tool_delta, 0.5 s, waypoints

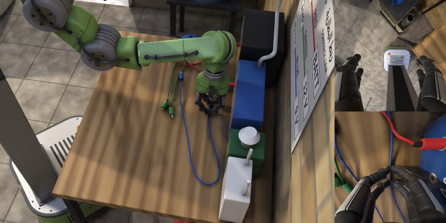R 118 917 716, 0 100 2, 98 1 -18, 0, tips 18 -4 148, 18 7 149, -18 6 148, -18 -6 148. L -257 796 1179, 0 100 0, 56 0 -83, 126, tips 18 74 147, 18 -74 147, -18 -74 147, -18 74 147. Base. Camera 934, -1 80 60, 100 1 0

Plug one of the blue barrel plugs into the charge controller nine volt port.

R464498489t500521488i500471482m500473483r500528483 L500500500500500500500 B500500500
